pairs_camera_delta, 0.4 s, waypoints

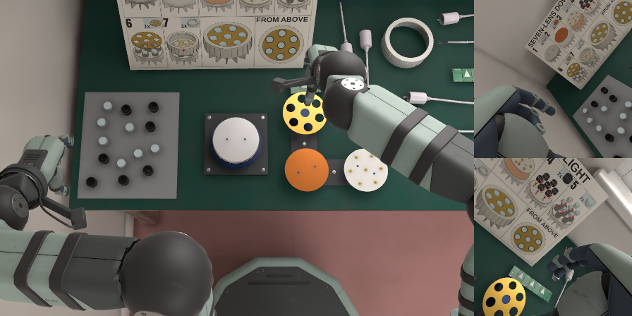R 132 -138 914, -8 39 92, 11 -91 40, 63, tips 13 1 104, 20 74 105, 5 78 105, -9 34 55. L -273 14 802, 1 23 97, -4 97 -23, 43, tips 13 -1 104, 13 -77 105, 6 -37 63, -8 -34 55. Base. Camera 1106, 1 -23 -97

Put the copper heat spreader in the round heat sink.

R: position x=+30 y=+53 z=+71 rotation rx=-19.8 ry=-3.6 rz=+16.0 grip=-34 thumb thumb_x=+0 thumb_y=+18 thumb_z=+0 index index_x=+0 index_y=-18 index_z=+0 middle middle_x=+0 middle_y=-18 middle_z=+0 ring ring_x=+0 ring_y=+0 ring_z=+0 | L: position x=+55 y=-17 z=+70 rotation rx=-0.6 ry=+2.2 rz=+5.0 grip=-21 thumb thumb_x=+0 thumb_y=-16 thumb_z=+0 index index_x=+0 index_y=+12 index_z=+0 middle middle_x=+0 middle_y=+0 middle_z=+0 ring ring_x=+0 ring_y=+0 ring_z=+0 | base forward=+0 left=+0 turn_left=+0.0
